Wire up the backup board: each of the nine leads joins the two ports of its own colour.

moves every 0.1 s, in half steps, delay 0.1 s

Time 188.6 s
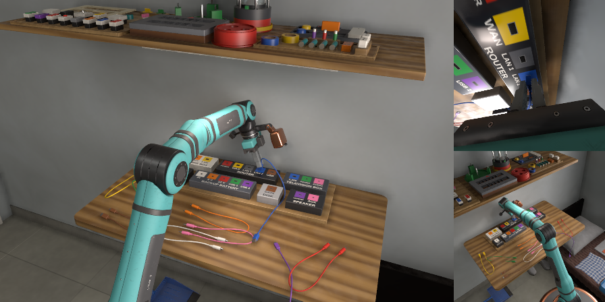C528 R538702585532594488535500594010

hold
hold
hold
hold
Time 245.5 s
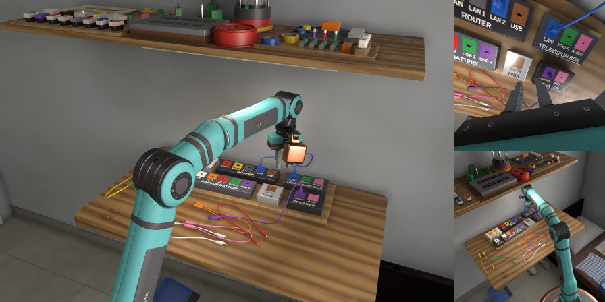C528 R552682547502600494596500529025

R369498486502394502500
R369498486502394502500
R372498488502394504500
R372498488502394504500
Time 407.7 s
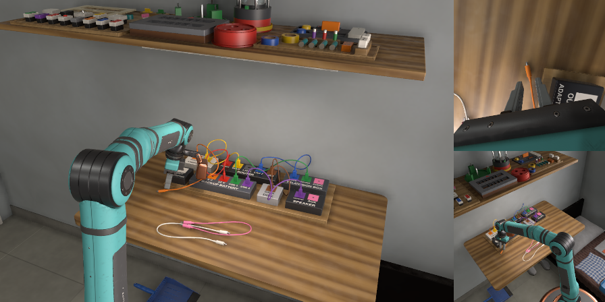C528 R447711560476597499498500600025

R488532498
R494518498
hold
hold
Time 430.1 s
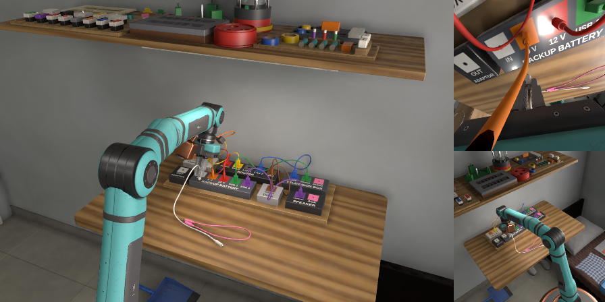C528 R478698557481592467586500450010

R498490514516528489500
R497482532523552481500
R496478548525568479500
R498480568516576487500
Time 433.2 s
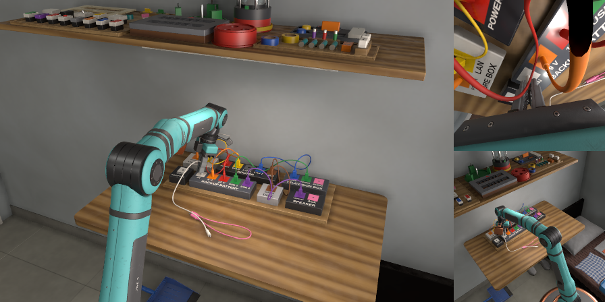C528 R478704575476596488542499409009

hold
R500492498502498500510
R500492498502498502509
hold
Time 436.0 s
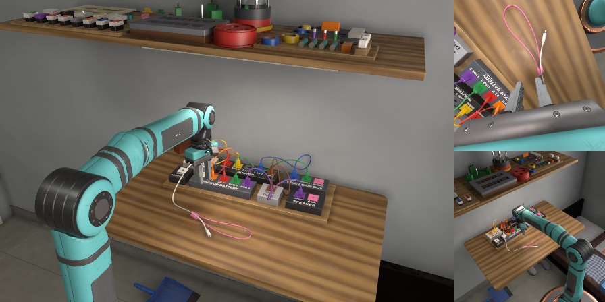C528 R485688522508599490423500436025

R503614400465558475500
R505606422471542483500
R506590444
R507562466492510496500
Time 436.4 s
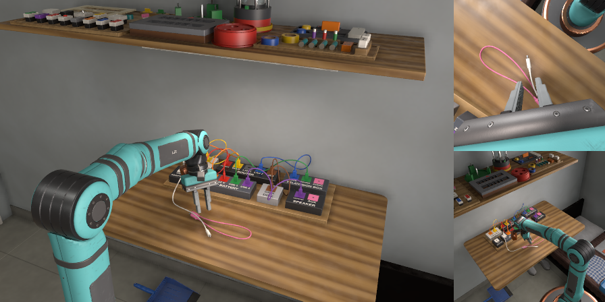C528 R486704509513595471409500459025

hold
hold
R500500498
hold
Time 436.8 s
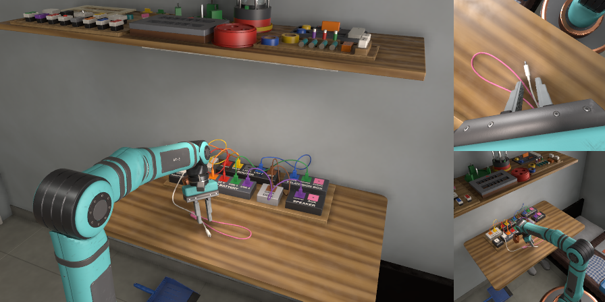C528 R486711506513594468408500461025

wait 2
R504502488514500508500
R507508478530500513500
R511512466547502520500
R513518462553502520500
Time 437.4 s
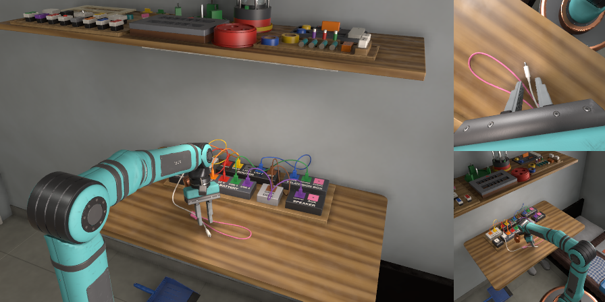C528 R487712503508598481408500461025

R511526470543502517500
R507534482526500509500
R500530500
R494522510
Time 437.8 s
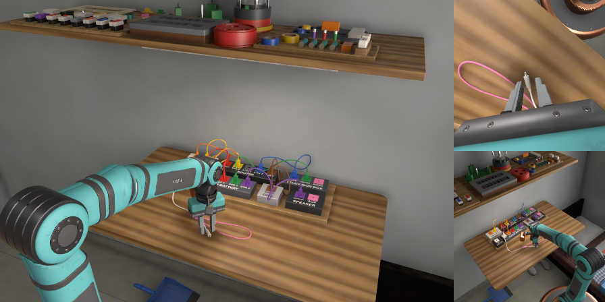C528 R489716500500600499408500462025

R492510510
R494502506500500500475
hold
hold
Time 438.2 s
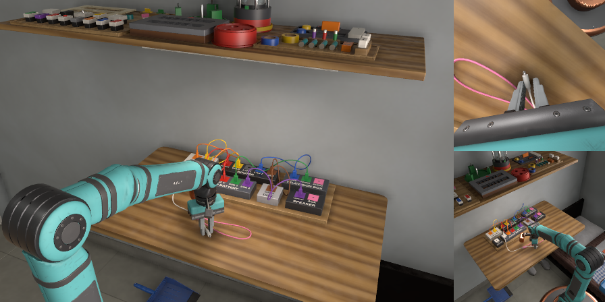C528 R488718501500600500408500462009

R500498498
R500496498
R500480498
R500464498
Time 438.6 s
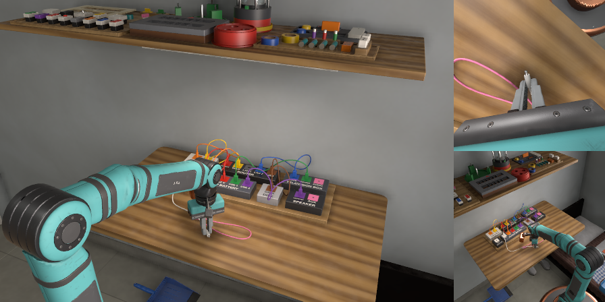C528 R488718501500600500408500462009

R500452498
R500454498
R498468500
R498482500
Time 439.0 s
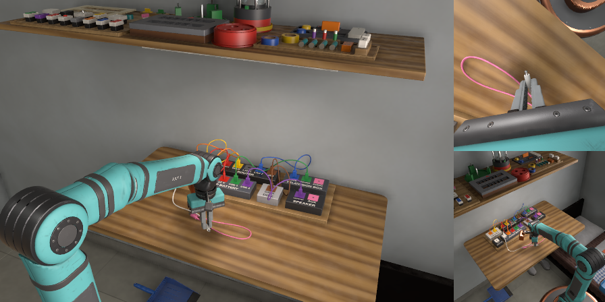C528 R488711501500600500408500462009

hold
R500496498
hold
hold
R490478512502496500506
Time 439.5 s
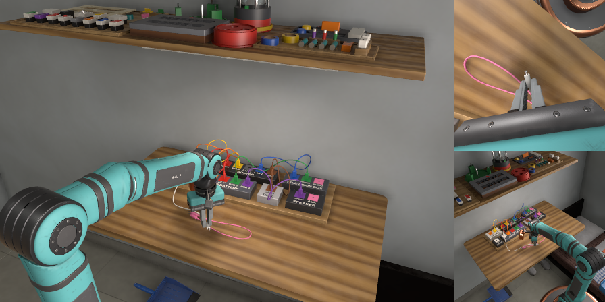C528 R488710501500600500408500462009

R479456529502492500500
R460426555502484500500
R445414576500478502500
R431418596502470502500
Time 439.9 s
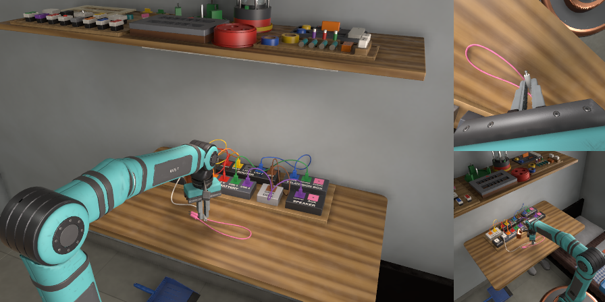C528 R484703507500600500410501457010

R422436611504466504500
R414460619506464504500
R410480625506464506500
R410492627506462506500
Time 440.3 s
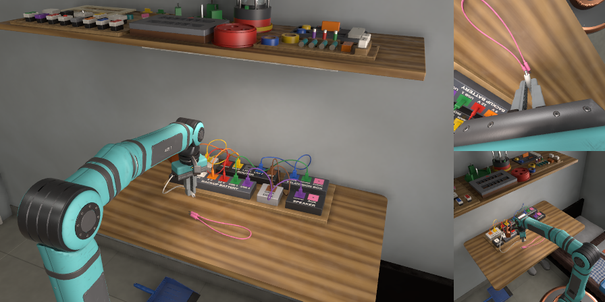C528 R470693528499600502421500439010

R410498629506462508500
R408500629508462508500
R408500629508462508500
R408500629508462508500
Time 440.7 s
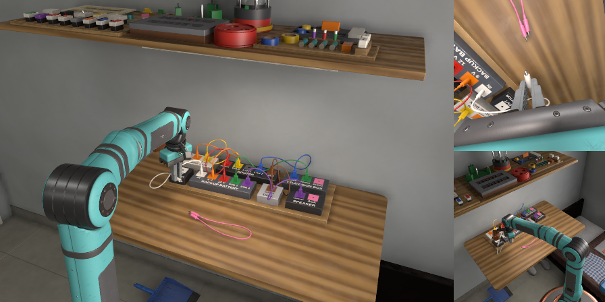C528 R455693549494600505436500423010

R410500627506462510500
R414502621506464514500
R422506611509466516500
R439510586511472518500
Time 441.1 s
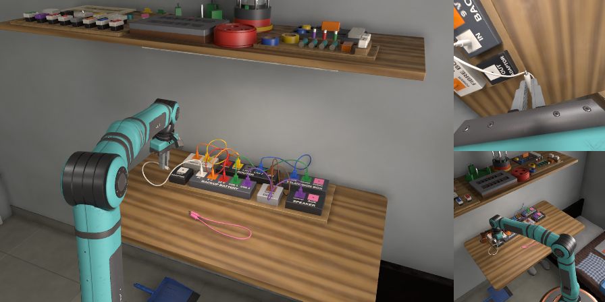C528 R441693570487599506454499411010

R456512562511480518500
R473514541509488518500
R485518529509492520500
R499542520511492528500
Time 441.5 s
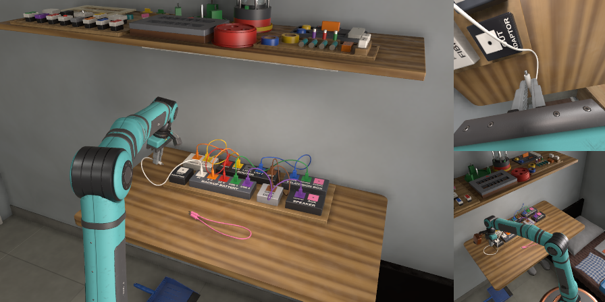C528 R435695578478597509462500407010

R512562512513492534500
R522568501513496532500
R524558495509498526500
R518534493
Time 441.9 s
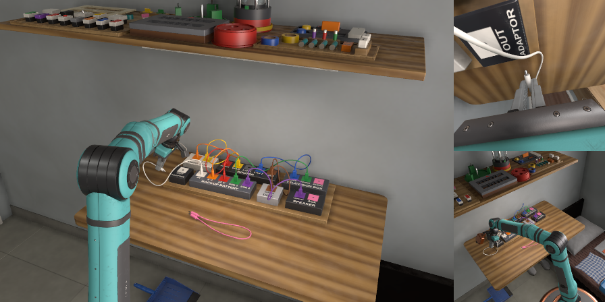C528 R437706580460590515466500406010

R510516496502500506500
hold
hold
hold
R510494494502500504508
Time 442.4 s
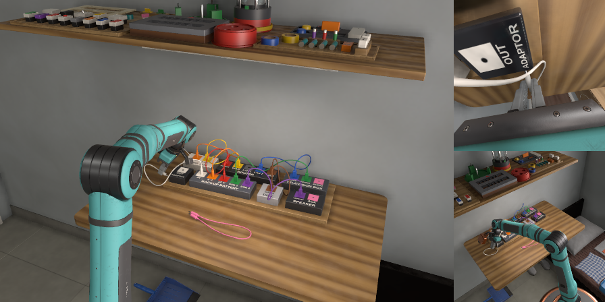C528 R438708580458589516466500406010

R520492489502500506500
R526490487
R526488489
R522482491
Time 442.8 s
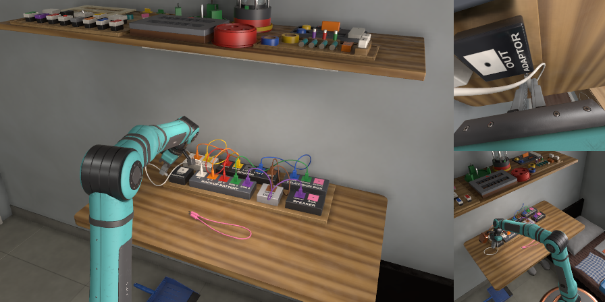C528 R441708579455588516466500406010

R522476491
R522476489500500498508
R522478489
R522482489
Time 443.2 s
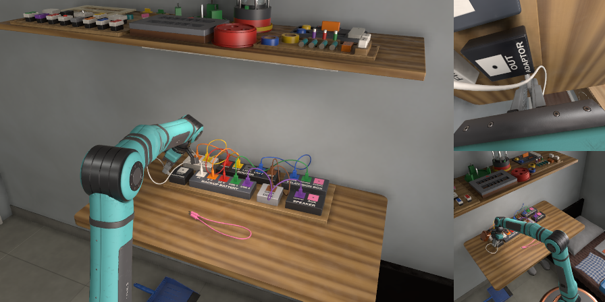C528 R444705578455588516465500406010

R522482489
R512484494
R498482498
R490472500
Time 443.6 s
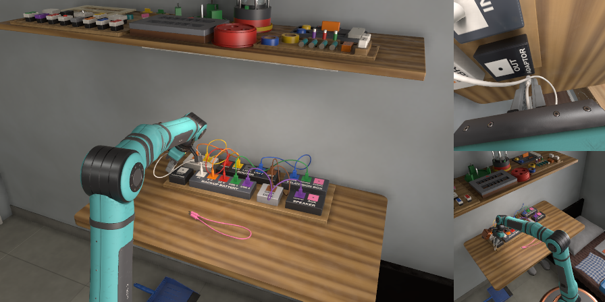C528 R447703577455588517465500406010

R492460500
R496462498
hold
hold
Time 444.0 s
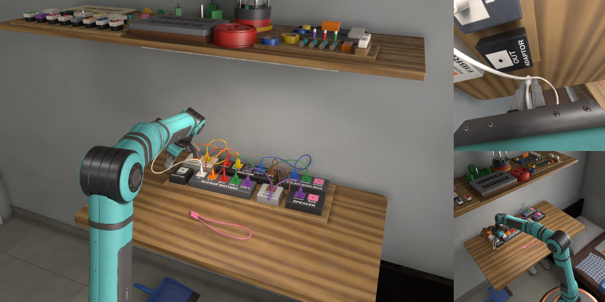C528 R446698577456588516465500406010

hold
hold
R504494502495500484490
R508492506489500466500
